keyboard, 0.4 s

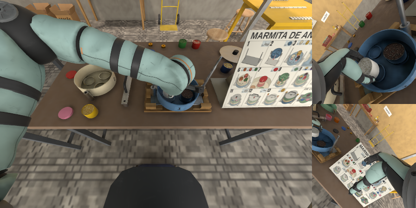R 409 100 180, 0 100 -1, -17 1 99, 81, tips 13 -10 103, 18 89 104, 3 90 105. L 56 353 278, 0 100 0, 1 0 -100, 48, tips 13 -7 105, 17 -68 105, 4 -67 105. Base. Head 0 43. Camera 437, 0 86 51, 100 0 0

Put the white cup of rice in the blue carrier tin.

L> f29 s1 x15 thumb -2 0 0
